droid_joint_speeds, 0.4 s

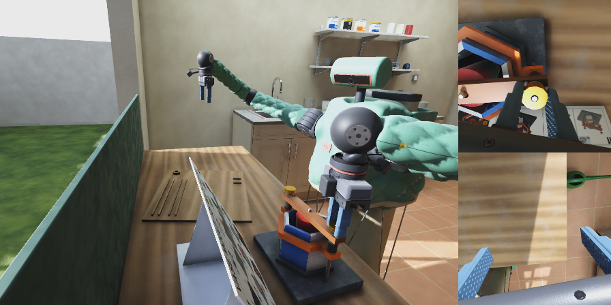R joints 132 80 -101 110 -72 116 -147, 568 -557 1175, 0 0 -100, 0 -100 0, 110. L joints 129 77 -114 120 104 -98 -159, 599 460 1032, 0 0 -100, 35 94 0, 27. Torso joints 529. Camera 991 786 1344, -37 -87 -32, -92 38 3

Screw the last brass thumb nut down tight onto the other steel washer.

[0.00, 0.00, 0.00, 0.00, 0.00, 0.00, 0.00, 0.00, -0.02, 0.00, 0.02, 0.00, 0.00, 0.00, -0.22, 0.62, 0.000]
